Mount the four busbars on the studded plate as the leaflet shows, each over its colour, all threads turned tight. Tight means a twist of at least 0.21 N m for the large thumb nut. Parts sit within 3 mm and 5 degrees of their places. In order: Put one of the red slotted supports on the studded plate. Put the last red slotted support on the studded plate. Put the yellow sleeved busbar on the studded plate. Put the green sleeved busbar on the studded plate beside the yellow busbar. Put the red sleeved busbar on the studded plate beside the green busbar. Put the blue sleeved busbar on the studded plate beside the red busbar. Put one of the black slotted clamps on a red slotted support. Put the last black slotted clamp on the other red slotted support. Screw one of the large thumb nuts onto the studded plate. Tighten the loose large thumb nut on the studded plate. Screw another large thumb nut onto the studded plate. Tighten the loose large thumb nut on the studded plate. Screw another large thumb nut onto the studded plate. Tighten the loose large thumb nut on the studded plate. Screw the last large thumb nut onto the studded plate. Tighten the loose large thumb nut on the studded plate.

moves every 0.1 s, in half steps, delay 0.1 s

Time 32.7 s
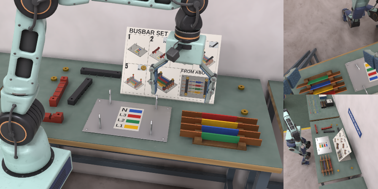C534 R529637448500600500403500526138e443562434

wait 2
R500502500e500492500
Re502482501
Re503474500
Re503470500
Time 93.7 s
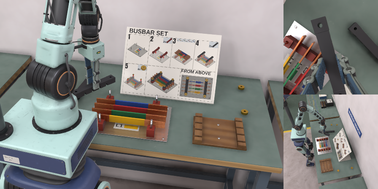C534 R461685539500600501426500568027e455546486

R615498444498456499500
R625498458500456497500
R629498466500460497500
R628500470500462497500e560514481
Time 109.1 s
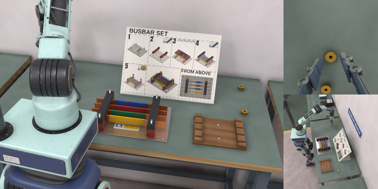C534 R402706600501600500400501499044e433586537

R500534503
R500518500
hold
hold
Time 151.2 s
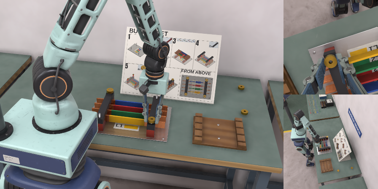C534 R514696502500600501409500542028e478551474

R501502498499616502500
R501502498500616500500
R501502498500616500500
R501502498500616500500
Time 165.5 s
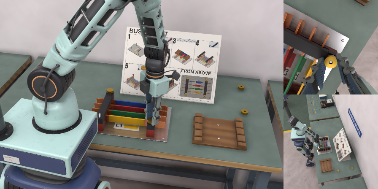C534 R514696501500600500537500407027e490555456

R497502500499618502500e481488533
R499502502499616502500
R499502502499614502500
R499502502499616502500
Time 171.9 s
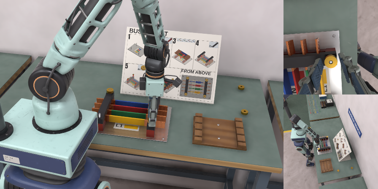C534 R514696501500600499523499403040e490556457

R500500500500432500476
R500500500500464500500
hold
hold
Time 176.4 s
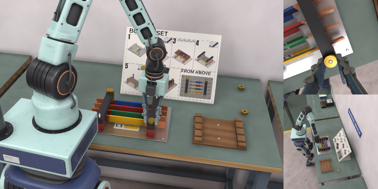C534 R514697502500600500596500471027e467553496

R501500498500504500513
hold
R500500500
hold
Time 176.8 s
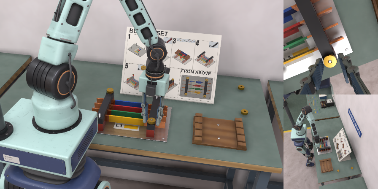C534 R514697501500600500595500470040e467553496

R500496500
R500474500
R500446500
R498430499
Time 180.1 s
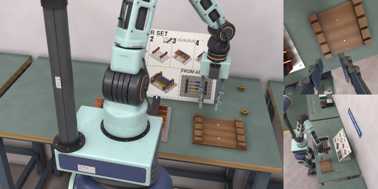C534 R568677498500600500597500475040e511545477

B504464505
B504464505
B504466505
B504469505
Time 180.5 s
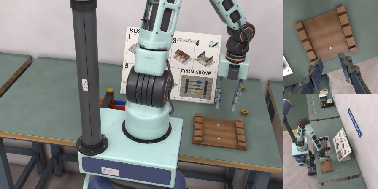C534 R583677498500600500597500476040e526545476

B503471504
B503473503
B503476503
B502478503
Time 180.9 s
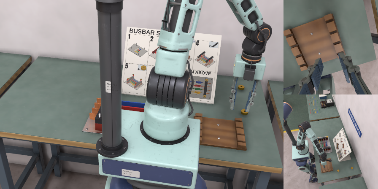C534 R595677498500600500597500477040e538545476

B502481503
B502484502
B501488502
B501491501
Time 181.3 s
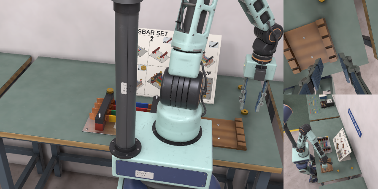C534 R602677498500600500598500478040e545545475

B500494501
hold
hold
hold
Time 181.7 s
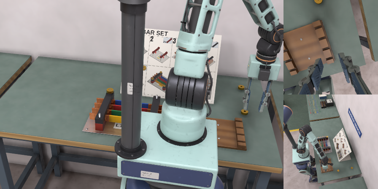C534 R604677498500600500598500478040e546545475

hold
hold
R506512523500466500504
R513526548500430500500
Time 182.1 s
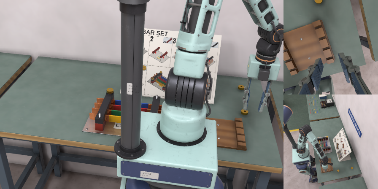C534 R604677500500600500599500488043e547545477

R517536563500410500500
R518538569500402500500
R519538570500396500500
R519538570500396500500
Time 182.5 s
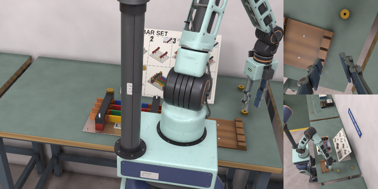C534 R608685514500600499582501557044e555552487

R518538569503398500500
R517538570503396500500
R517538570503398500500
R519540567503400500500
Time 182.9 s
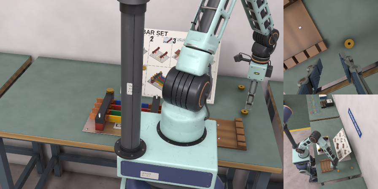C534 R612694529500600499520500598044e565559494

R516540560503408500500
R513534548502424501500
R507526529501456498500
R504520512501484498500
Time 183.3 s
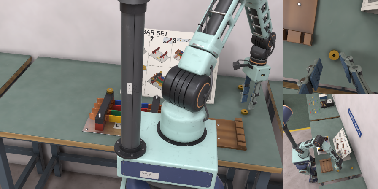C534 R615701540500600500465500594044e573567498

R500512503
R500504500
hold
hold
hold
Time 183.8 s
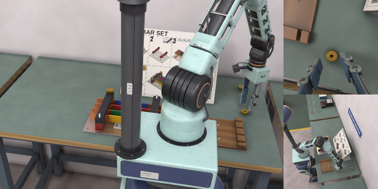C534 R615703540500600500464500593044e573568499

R499522502
R498544503
R499546502
R500532500
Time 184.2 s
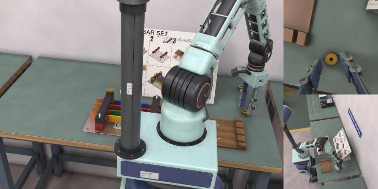C534 R615710540500600500464500593044e575572502

R500516500
hold
hold
R500500500500500500472
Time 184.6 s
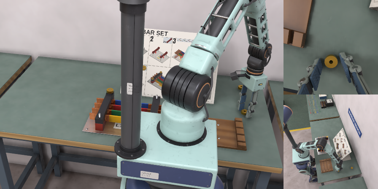C534 R615712541500600500464500593044e576573503

hold
hold
hold
hold
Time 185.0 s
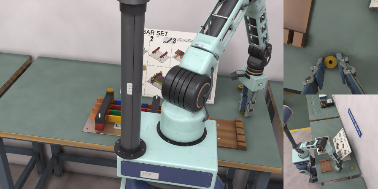C534 R615712541500600500464500593028e576573503

hold
hold
hold
R497474500500474500500
R493448500500446500500
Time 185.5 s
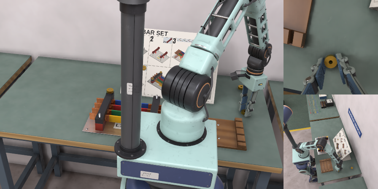C534 R615712540500600500462500593027e576572502

R481434499500422500500
R464436502500406500500
R452446503500400500500
R442454503499396502500
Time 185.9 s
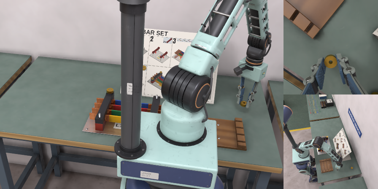C534 R609698541501600501415500553027e573562492

R436466501499398502500
R432472503500398500500
R427478503500396500500
R424484503499396502500
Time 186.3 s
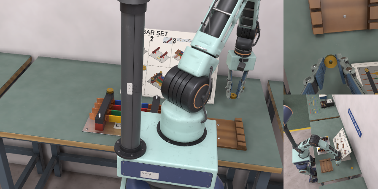C534 R595691541501600501402501479027e570557486

R424488503499396502500
R426490502502398501500e500492483
R424494500502398501500e505496486
R426496502499398502500
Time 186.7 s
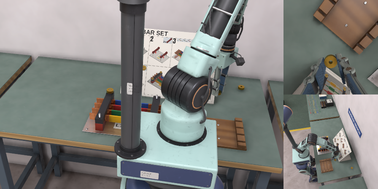C534 R579688542500600500445500416027e569554482

R424498503499398502500
R423500502502396501500
R426500502502398501500
R424500503500398500500
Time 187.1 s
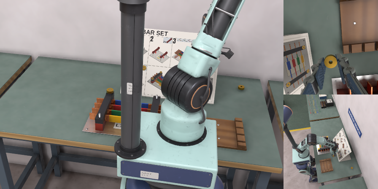C534 R563688542500600500520500402027e569555483

R424500503500398500500
R426500502500398503500
R426498502500398503500
R426500502502398501500
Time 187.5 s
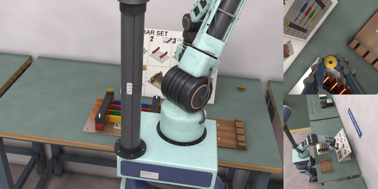C534 R546688543500600499583500445027e570557486

R424502500500398500500
R423502502500398500500
R429504504502404501500
R437508502500414503500
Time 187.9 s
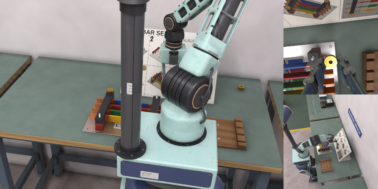C534 R530688543501600500598499518027e571562493

R456514501500444503500
R474518499499472502500
R490514498
R497506500
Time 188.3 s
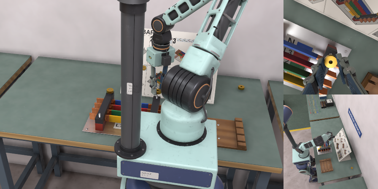C534 R521692544500600499585500553027e571566499

R500500500502500501500
hold
hold
hold
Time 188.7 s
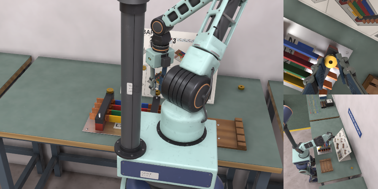C534 R521692544500600500585500553027e571566498

R500502503500500497500
R503502507
R503502507501500498500
R502502504
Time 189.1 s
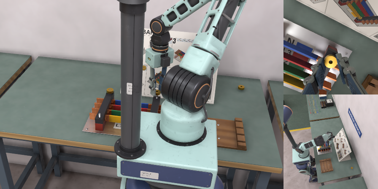C534 R522692545501600500585499553027e571566499

R500504500
R500508500
R500510500
R500510500
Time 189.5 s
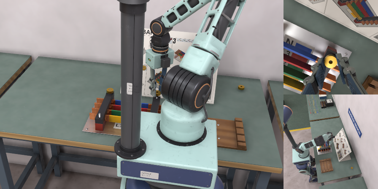C534 R522694545501600500585499553027e571567500

R500508500
R500510500
R500508500
hold
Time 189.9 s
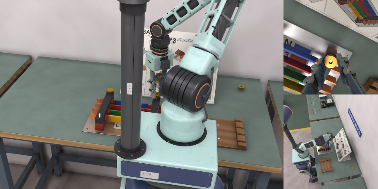C534 R522696545501600500585499553027e570568501

hold
R500502500498548499500
R500502500498596499500
R500502500498614499500
R500502500498616499500e463480496
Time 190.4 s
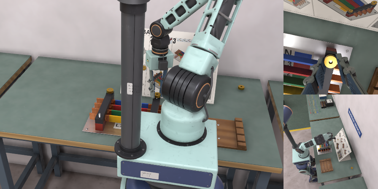C534 R522696545501600499599499510027e564564501

R501502498498616499500
R501502498498616499500
R501502498498616499500
R501502498498614499500
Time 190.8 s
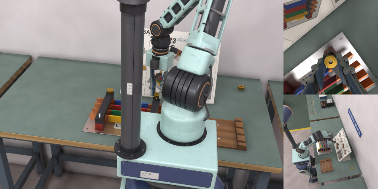C534 R522696545500600499572499431027e556560499

R501502498498614499500
R501502498498614499500
R501502498497618500500
R501502498497616500500
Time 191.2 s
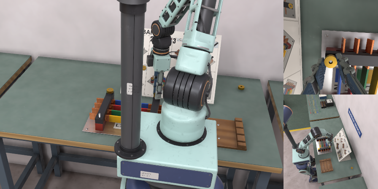C534 R522696545499600500494500400027e548556498

R501502498496616499500
R500502500496614499500
R500502500496616499500
R500502500498614499500
